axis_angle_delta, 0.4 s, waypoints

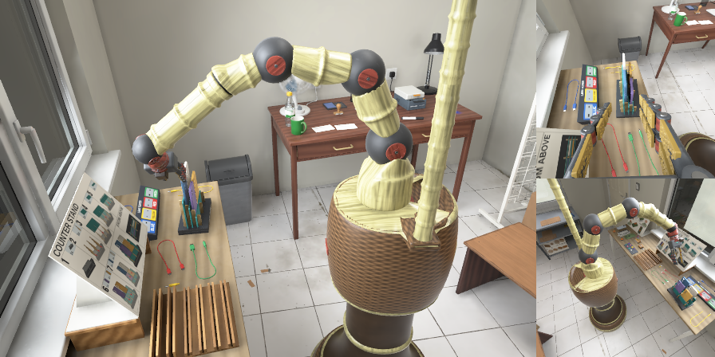R 716 -132 227, 5 -70 -71, -100 -9 2, 53. Base. Camera 325 1002 871, 5 -86 -51, -100 -3 -6

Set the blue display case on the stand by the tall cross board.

position: 0.0 1.0 0.4; rotation: 0.70 -0.55 0.46 0.6; gripper: 5.9
base: 0.0 0.1 0.0
